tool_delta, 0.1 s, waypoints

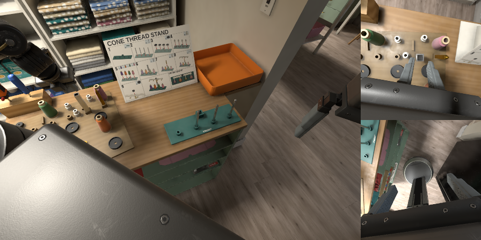R 272 256 132, 0 100 0, 87 0 -49, 110. L -452 486 506, -10 92 38, 96 -1 29, 28. Base. Head 29 54. Camera 1525, 0 81 58, 100 0 0

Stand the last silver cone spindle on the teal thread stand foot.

R499501499 L500453504498505505500 B500500500 E497500
